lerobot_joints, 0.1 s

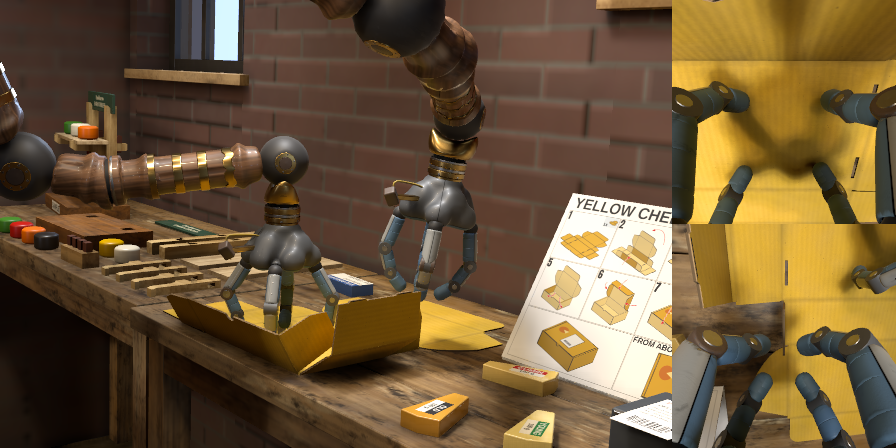R joints 26 68 -98 61 83 -74 -10, 768 -139 114, -11 12 -99, 69 72 1, 45, tips 0 -33 179, 32 0 179, 0 32 179, -32 0 178. L joints 9 18 -40 84 12 -98 -13, 615 37 21, 0 0 -100, -72 69 0, 113, tips 0 64 179, 62 1 179, 0 -69 179, -62 1 179. Torso joints 542. Base. Camera -273 -1224 452, 61 77 -16, 79 -62 4
{"right_j1.pos": 26.3, "right_j2.pos": 67.9, "right_j3.pos": -97.9, "right_j4.pos": 61.1, "right_j5.pos": 83.3, "right_j6.pos": -73.8, "right_j7.pos": -10.2, "right_grip.pos": 23, "right_thumb_x.pos": 0.0, "right_thumb_y.pos": -32.8, "right_thumb_z.pos": 179.2, "right_index_x.pos": 32.1, "right_index_y.pos": 0.0, "right_index_z.pos": 178.5, "right_middle_x.pos": 0.0, "right_middle_y.pos": 32.1, "right_middle_z.pos": 178.5, "right_ring_x.pos": -32.3, "right_ring_y.pos": 0.0, "right_ring_z.pos": 178.5, "left_j1.pos": 9.4, "left_j2.pos": 18.2, "left_j3.pos": -39.8, "left_j4.pos": 84.3, "left_j5.pos": 11.7, "left_j6.pos": -98.1, "left_j7.pos": -13.2, "left_grip.pos": 58, "left_thumb_x.pos": 0.0, "left_thumb_y.pos": 63.8, "left_thumb_z.pos": 179.3, "left_index_x.pos": 61.8, "left_index_y.pos": 1.1, "left_index_z.pos": 178.7, "left_middle_x.pos": -0.2, "left_middle_y.pos": -68.5, "left_middle_z.pos": 178.8, "left_ring_x.pos": -62.0, "left_ring_y.pos": 0.5, "left_ring_z.pos": 178.6, "t1.pos": 542.3, "forward.pos": 0.0, "left.pos": 0.0, "turn_left.pos": 0.0}

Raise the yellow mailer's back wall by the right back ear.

{"right_j1.pos": 26.2, "right_j2.pos": 67.9, "right_j3.pos": -97.8, "right_j4.pos": 61.0, "right_j5.pos": 83.3, "right_j6.pos": -73.7, "right_j7.pos": -10.4, "right_grip.pos": 23, "right_thumb_x.pos": 0.0, "right_thumb_y.pos": -33.0, "right_thumb_z.pos": 179.3, "right_index_x.pos": 32.6, "right_index_y.pos": 0.0, "right_index_z.pos": 179.0, "right_middle_x.pos": 0.0, "right_middle_y.pos": 32.7, "right_middle_z.pos": 179.0, "right_ring_x.pos": -32.9, "right_ring_y.pos": 0.0, "right_ring_z.pos": 179.0, "left_j1.pos": 9.4, "left_j2.pos": 17.8, "left_j3.pos": -40.0, "left_j4.pos": 82.5, "left_j5.pos": 11.4, "left_j6.pos": -96.1, "left_j7.pos": -13.5, "left_grip.pos": 62, "left_thumb_x.pos": 0.0, "left_thumb_y.pos": 66.9, "left_thumb_z.pos": 179.3, "left_index_x.pos": 71.3, "left_index_y.pos": -2.0, "left_index_z.pos": 180.8, "left_middle_x.pos": -0.2, "left_middle_y.pos": -73.9, "left_middle_z.pos": 179.8, "left_ring_x.pos": -75.7, "left_ring_y.pos": -1.4, "left_ring_z.pos": 180.6, "t1.pos": 540.9, "forward.pos": 0.0, "left.pos": 0.0, "turn_left.pos": 0.0}
